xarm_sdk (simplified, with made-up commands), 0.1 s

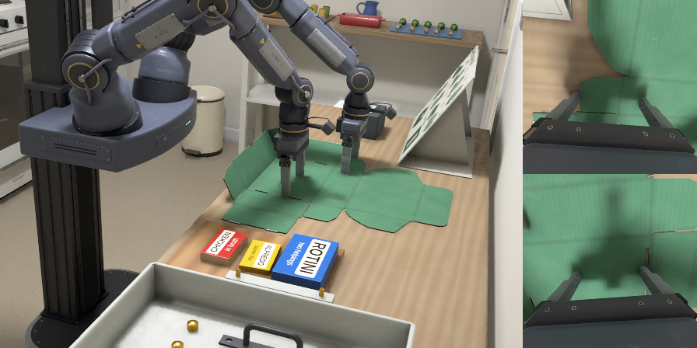R 499 -42 15, 7 0 -100, -2 -100 0, 110. L 604 143 15, 0 -4 -100, -3 -100 4, 110. Base. Camera 823 -1417 644, -26 88 -40, 95 31 6
right.set_servo_cartesian([499.3, -41.6, 15.3, 179.9, -4.0, -1.2])
right.set_gripper_position(847)
left.set_servo_cartesian([603.8, 143.2, 14.9, 177.6, 0.1, -1.9])
left.set_gripper_position(850)
base.move(0.0, 0.0, 0.0)

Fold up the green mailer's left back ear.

right.set_servo_cartesian([498.0, -42.5, 4.5, 178.6, -4.0, -0.8])
right.set_gripper_position(850)
left.set_servo_cartesian([604.3, 139.5, 23.3, 176.0, 0.1, -2.4])
left.set_gripper_position(847)
